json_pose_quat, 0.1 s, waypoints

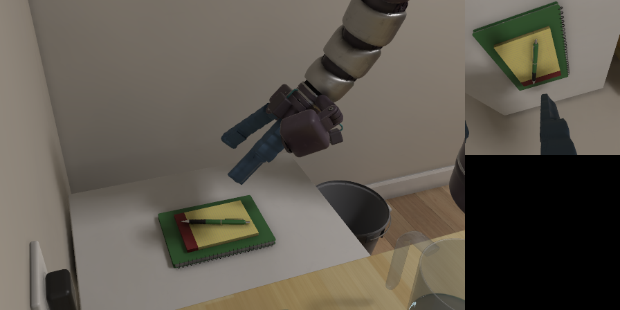R 616 -136 743, 68 -3 -74, 12 99 7, 105. Camera 878 534 1288, -29 -77 -57, -94 34 2
{"arm": {"position": [0.616, -0.136, 0.743], "rotation": [0.363, 0.071, 0.929, 0.012], "gripper": 0.105}}

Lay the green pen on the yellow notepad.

{"arm": {"position": [0.611, -0.134, 0.747], "rotation": [0.360, 0.063, 0.931, 0.011], "gripper": 0.104}}
